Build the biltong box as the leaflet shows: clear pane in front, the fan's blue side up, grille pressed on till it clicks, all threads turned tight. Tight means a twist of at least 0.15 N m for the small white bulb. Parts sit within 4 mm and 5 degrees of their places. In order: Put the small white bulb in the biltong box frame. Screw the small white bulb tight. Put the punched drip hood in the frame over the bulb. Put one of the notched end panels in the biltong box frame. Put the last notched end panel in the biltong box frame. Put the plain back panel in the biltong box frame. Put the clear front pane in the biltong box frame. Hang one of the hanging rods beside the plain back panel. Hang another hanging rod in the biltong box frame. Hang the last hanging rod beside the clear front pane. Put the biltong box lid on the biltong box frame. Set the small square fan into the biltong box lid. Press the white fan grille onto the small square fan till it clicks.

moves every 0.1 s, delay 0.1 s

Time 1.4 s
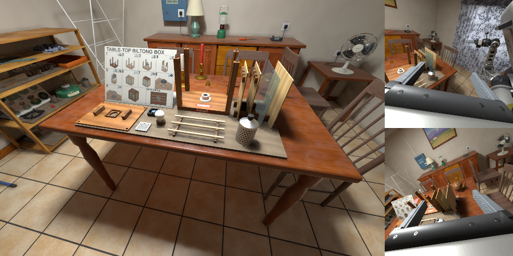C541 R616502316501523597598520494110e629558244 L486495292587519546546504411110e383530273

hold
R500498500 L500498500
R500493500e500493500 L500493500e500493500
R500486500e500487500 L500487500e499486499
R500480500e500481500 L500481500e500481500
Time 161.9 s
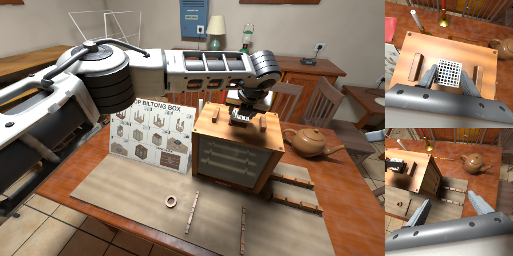C541 R607555310493582557599500513090e632540216 L544576357511585551595506470055e470524308

L498500499
L498500499
L498501499500500499500
hold
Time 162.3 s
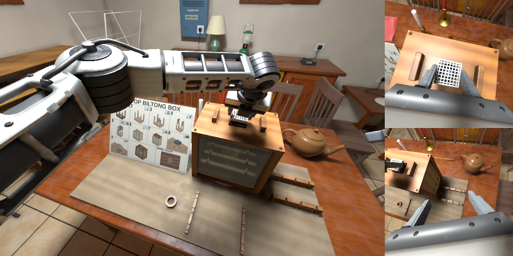C541 R607555310493582557599500513090e632540216 L543576357511585552595506470055e468524308

L499501499500500499500
L499501499500500499500
L499502499500500498500e497498501
L500502499501500498500
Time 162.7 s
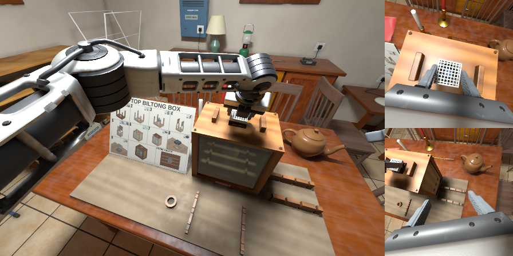C541 R607555310493582557599500513090e632540216 L543576357513584552595504469055e467525309

L500502499501500497500
L501501499501500496500
hold
L501500500
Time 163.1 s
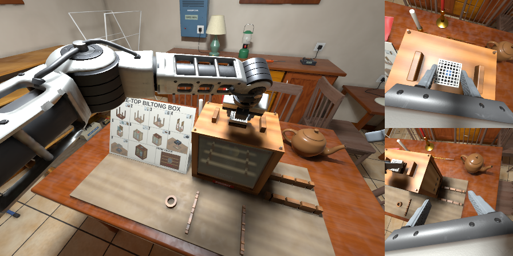C541 R607555310493582557599500513090e632540216 L543577357517583554595501469055e465524309

hold
hold
hold
L500504500
L500507500
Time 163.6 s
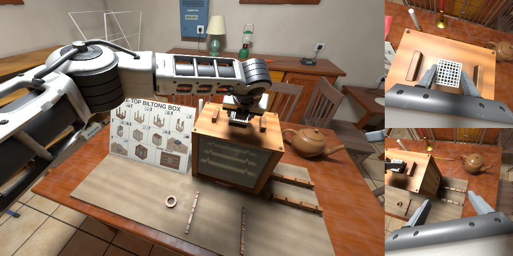C541 R607555310493582557599500513090e632540216 L544577357517583554595500469055e465525309

L500510500
L500513500
L500514500
L500512500
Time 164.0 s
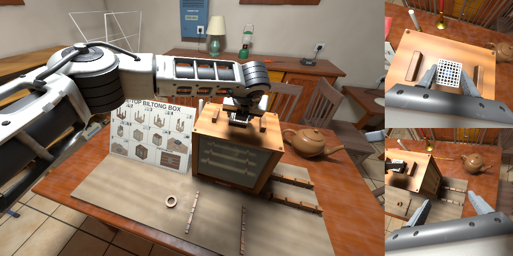C541 R607555310493582557599500513090e632540217 L544578358518582555595500470055e465525310

L500507500
L500502500
L500501500499500500500
hold
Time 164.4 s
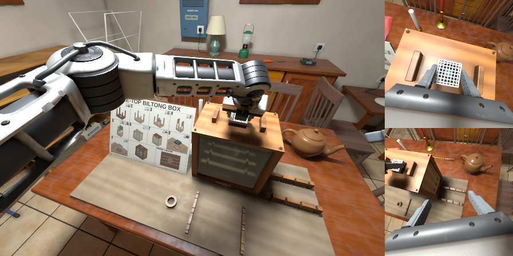C541 R607555310493582557599500513090e632540216 L544577357517582554595500469055e465525309

hold
hold
L500499500
L500496500
hold
